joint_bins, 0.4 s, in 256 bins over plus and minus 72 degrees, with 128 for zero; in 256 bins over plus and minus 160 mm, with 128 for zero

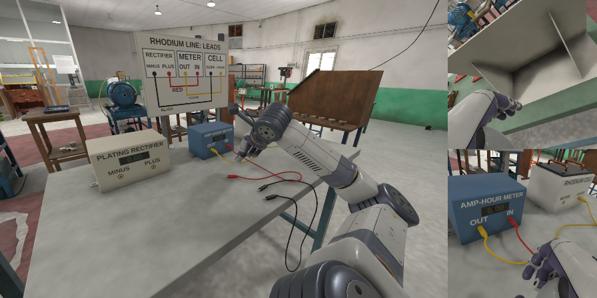R joints 122 109 -85 125 65 -95 85, 377 -552 63, 44 13 -89, 33 -94 2, 11, tips 17 28 107, 18 65 108, 6 44 74, -10 40 65, -21 39 59. L joints 5 101 45 114 103 -97 31, 378 393 176, 0 0 -100, -100 0 0, 96, tips 15 12 123, 21 -106 124, 4 -106 125, -13 -107 122, -28 -104 102. Torso joints 388. Head -55 23. Camera 102 -76 336, 52 -76 -39, -82 -57 0

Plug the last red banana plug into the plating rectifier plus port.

132 139 123 131 140 140 106 30 128 128 128 128 128 128 128 128 128 128 128 128 128 128 128 128 128 128 128 128 128 128 255 128 128 128 128 128 128 128 128 128 128 128 128 128 128 128 128 128 128
